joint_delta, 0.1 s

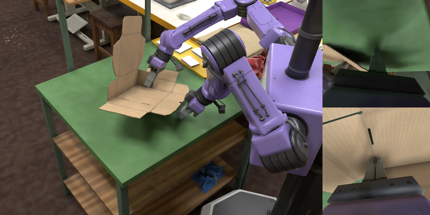R joints 119 57 46 105 -62 -44 54, 565 -223 20, 35 37 -86, 4 91 41, 7. L joints 140 -14 56 119 -82 -58 144, 389 -69 22, 58 -3 -81, 5 100 0, 0. Torso joints 595. Base. Camera 226 894 884, 18 -74 -65, -96 -26 3

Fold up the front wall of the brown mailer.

R504477483502454503550493 L476505493490458466530501 T499 B500500500
